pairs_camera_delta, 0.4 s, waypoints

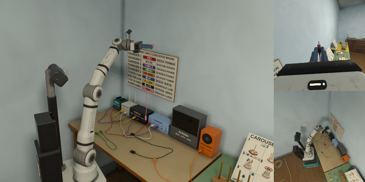R 89 -279 1454, 95 12 -30, -32 32 -89, 11. Base. Camera 970, 3 -93 -36

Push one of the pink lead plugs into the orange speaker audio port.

position x=-3 y=+154 z=-8 rotation rx=+4.8 ry=-7.6 rz=+13.0 grip=-11 | base forward=+0 left=+0 turn_left=+0.0
